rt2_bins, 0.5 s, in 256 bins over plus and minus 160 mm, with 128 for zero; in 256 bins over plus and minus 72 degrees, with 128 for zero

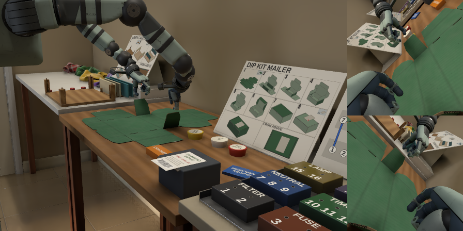R 576 -188 887, 6 17 -98, 31 93 18, 29, tips 13 11 91, 13 68 92, 6 37 62, -9 34 55. L 574 75 888, 5 -16 -99, -30 94 -17, 29, tips 13 -11 91, 13 -68 91, 5 -37 62, -9 -33 55. Base. Camera -124 -1331 1198, 51 83 -25, 85 -52 0

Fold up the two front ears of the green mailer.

0 74 116 124 126 128 133 161 128 128 128 128 128 128 128 128 128 128 128 128 74 140 126 129 129 124 162 128 128 128 128 128 128 128 128 128 128 128 128 128 128 128
